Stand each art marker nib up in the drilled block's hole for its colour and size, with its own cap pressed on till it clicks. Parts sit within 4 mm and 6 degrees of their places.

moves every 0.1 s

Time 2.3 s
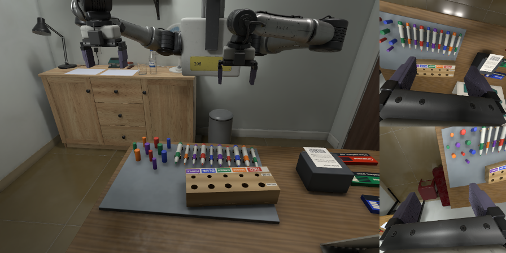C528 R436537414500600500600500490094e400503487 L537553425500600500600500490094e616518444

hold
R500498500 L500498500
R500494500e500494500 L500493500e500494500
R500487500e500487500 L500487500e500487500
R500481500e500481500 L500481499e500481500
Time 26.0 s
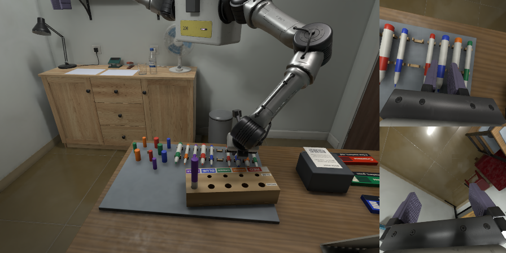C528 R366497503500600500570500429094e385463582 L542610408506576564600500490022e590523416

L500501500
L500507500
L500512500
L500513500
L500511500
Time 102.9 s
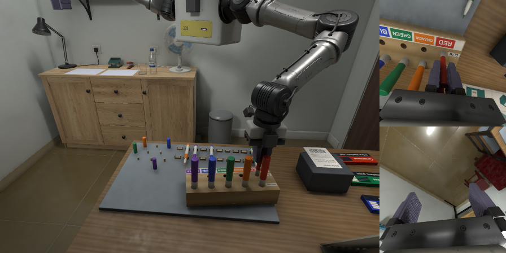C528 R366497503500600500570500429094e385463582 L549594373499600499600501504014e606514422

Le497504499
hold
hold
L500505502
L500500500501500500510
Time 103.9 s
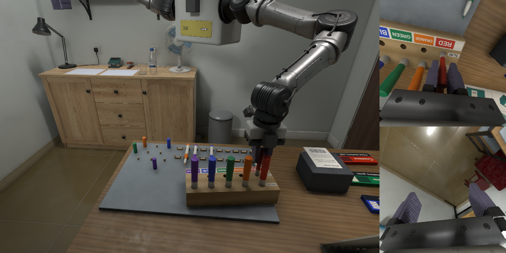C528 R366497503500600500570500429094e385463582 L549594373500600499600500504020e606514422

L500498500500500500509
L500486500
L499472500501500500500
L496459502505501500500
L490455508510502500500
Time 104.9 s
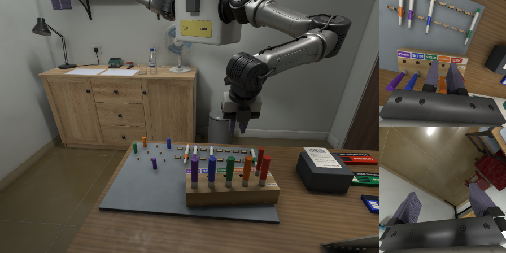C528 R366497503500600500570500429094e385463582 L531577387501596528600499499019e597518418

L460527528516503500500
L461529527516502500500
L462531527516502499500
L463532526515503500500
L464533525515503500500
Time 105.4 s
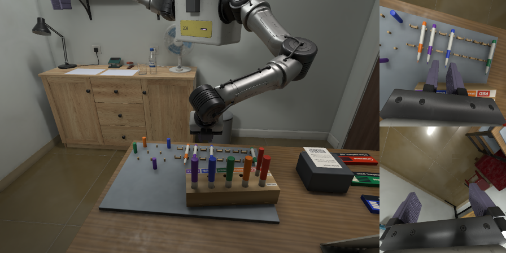C528 R366497503500600500570500429094e385463582 L510593401504583555600499494019e576534416

L466534524515502500500
L467534523514502500500
L476531517509502500500
L485525510
L495514503
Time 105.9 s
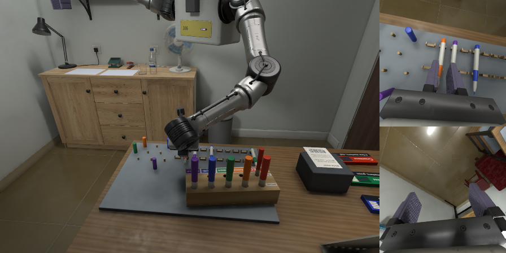C528 R366497504500600500570500429094e385463582 L495609412507571571600500490019e556546420

hold
hold
L500500500
L500501500
L500507500
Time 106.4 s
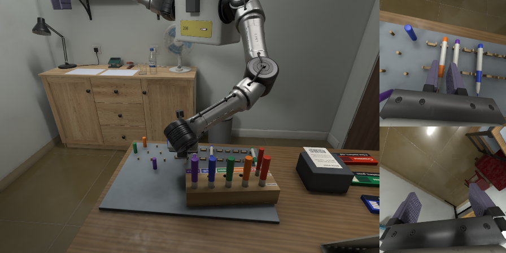C528 R366497503500600500570500429094e385463582 L495611412507571570600500490019e556547421

L500512500
L500513501
L500511501501500500500
L500507500
L500504500500500500491
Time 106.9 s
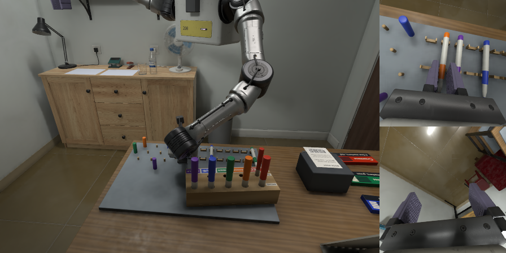C528 R366497503500600500570500429094e385463582 L495616412507570571600500490019e553549422

L500503500
hold
hold
hold
hold
L500498499500500500497
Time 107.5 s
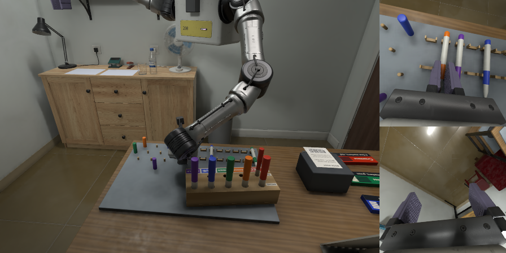C528 R366497503500600500570500429094e385463582 L495617412507571571600500490012e552550422

L500487499497499500500
L501476498494499500500e521485490
L505473495488499500500
L508476491483499500500
L511480490481499500500
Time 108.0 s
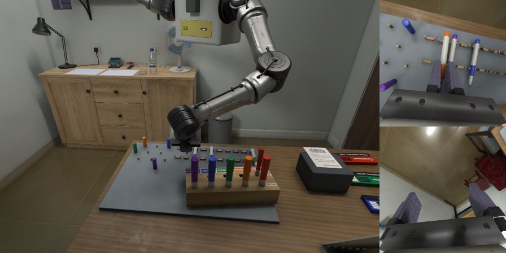C528 R366497503500600500570500429094e385463582 L497605409506584555600499492011e563542418

L513482488481499500500
L515484486481498501500
L516485485481498501500
L517487485480499500500
L518488484480499500500
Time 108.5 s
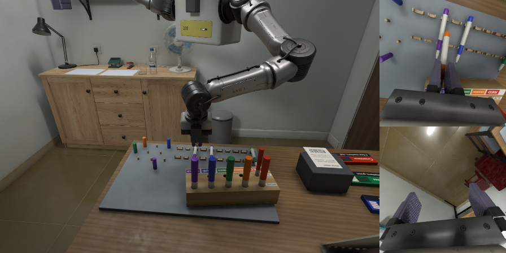C528 R366497503500600500570500429094e385463582 L506597402504598521600497495011e578533416

L518488484481499501500
L519489483481499501500
L520490483480498500500
L520490483480498500500
L520490483480499500500
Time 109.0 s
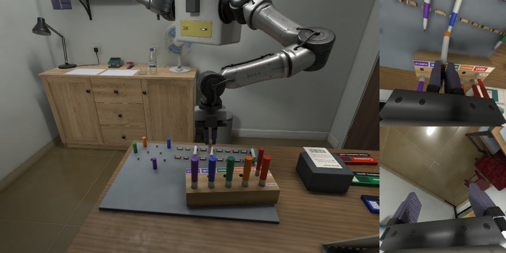C528 R366497503500600500570500429094e385463582 L516591392502599484600498499011e591525417

L520491483480499500500
L520491483480499500500
L520492483481499500500
L521492482481498501500
L521492482480498501500
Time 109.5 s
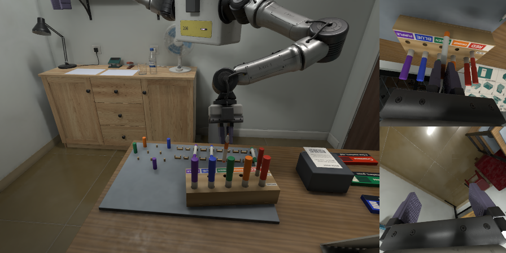C528 R366497503500600500570500429094e385463582 L527587383502587450600499502011e601519420

L521493483480499500500
L521495484481499500500
L520501485486499500500
L517506488492499500500
L510506493496500500500
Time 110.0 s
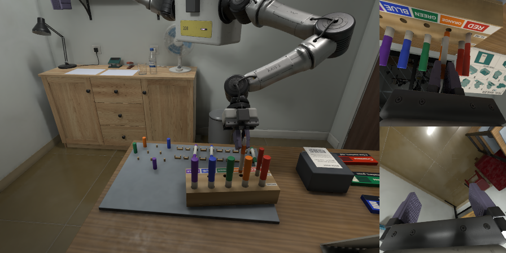C528 R366497503500600500570500429094e385463582 L537587375503571430600500504011e606516423

hold
hold
hold
L500502499500499500500
L500506499
L500510499
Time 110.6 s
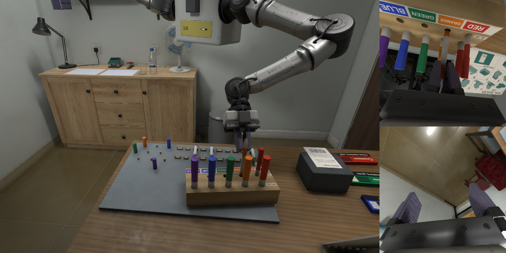C528 R366497503500600500570500429094e385463582 L537588375503571429600500505011e606517423

L500514500
L500521500
L500526500e492513499
L500522501e492509498
L500513500e495506499
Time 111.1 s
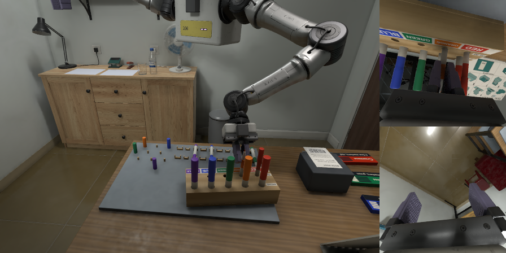C528 R366497503500600500570500429094e385463582 L537599375503571429600500505011e603522422

L500506500
hold
hold
L500501500500500500510
hold
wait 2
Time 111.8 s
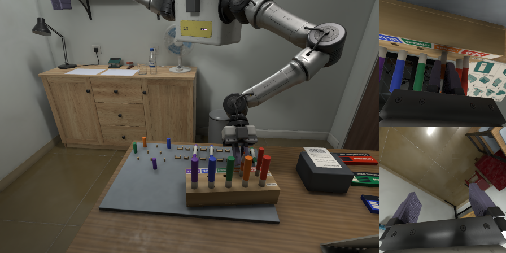C528 R366497503500600500570500429094e385463582 L537600375503570429600500504013e603523422

hold
hold
L499496506
L497490517501500500500
L487490527504500500500
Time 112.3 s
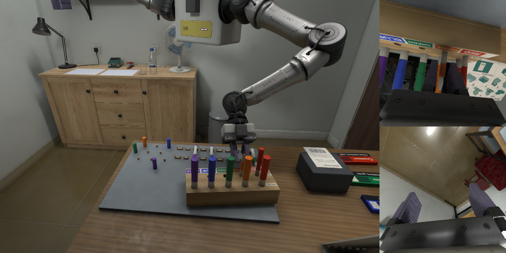C528 R366497503500600500570500429094e385463582 L537599378503571430600500504021e603522423

L472494533507500500500
L459499534511500501500
L454501533513500501500
L453503530513500500507e467522493
L453504529513500500500e463521493
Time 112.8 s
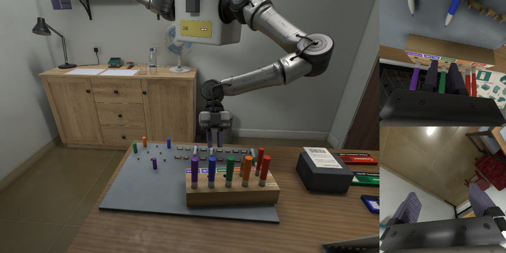C528 R366497503500600500570500429094e385463582 L517598395503583444600500504021e592531420

L452504529513500501500e462522495
L452505529514500501500e461522497
L452505528514500501500e459521499
L452505528513500501500e458520501
L452506528513500501500e457519503
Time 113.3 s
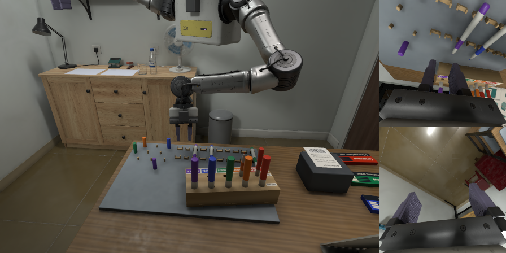C528 R366497503500600500570500429094e385463582 L491600411501594467600500504028e571543419

L452506528513500501500e456517505
L452506527513500501500e455516507
L452507527513500501500e455514509
L453508527513500501500
L453510527513500501500
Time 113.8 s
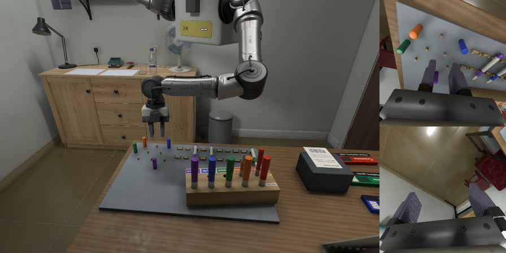C528 R366497503500600500570500429094e385463582 L466604426500600491600500505028e547551424

L460512523510500501500
L472513515
L485511508502500500500
L495506503
hold
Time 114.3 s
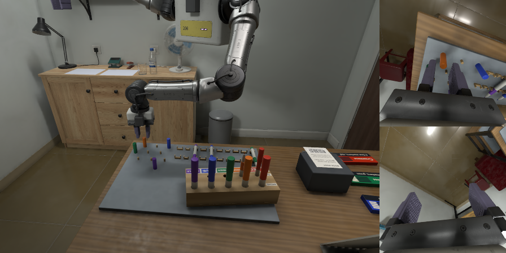C528 R366497503500600500570500429094e385463582 L452609434500600501600500505028e533555430

hold
L500500500
L500502500
L500510501499501500500
L500518501
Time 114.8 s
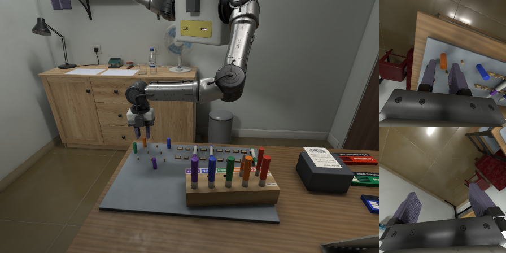C528 R366497503500600500570500429094e385463582 L452611434500600500600500504028e534555430

L500521501
L500520500500500501480
L501514500
L501507500
hold
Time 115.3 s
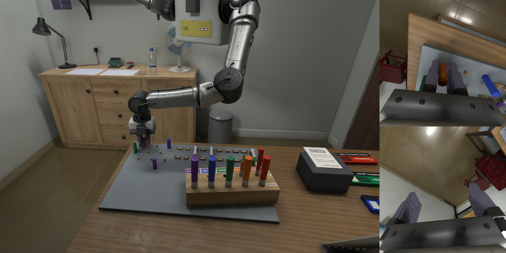C528 R366497503500600500570500429094e385463582 L453620434499600500600501504015e533558433

hold
hold
L500498500
L501487499
L504474497e506489488
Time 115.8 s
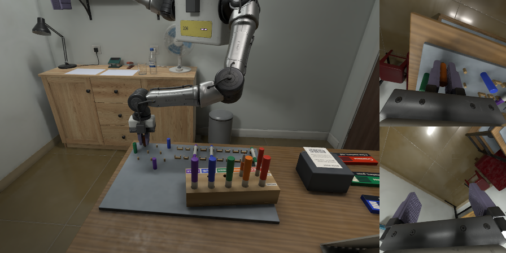C528 R366497504500600500570500429094e385463582 L453616434499600500600501504014e534558432

L515466489
L527464481
L536468475
L539473472
L541478471
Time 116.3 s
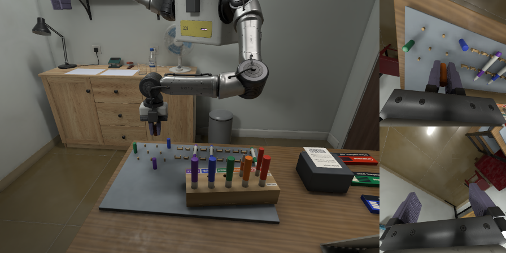C528 R366497503500600500570500429094e385463582 L469599422499600500600501504014e549549422

L542481471
L542483470500500499500e540479489
L542485470e539478491
L543486470e539478493
L544487470
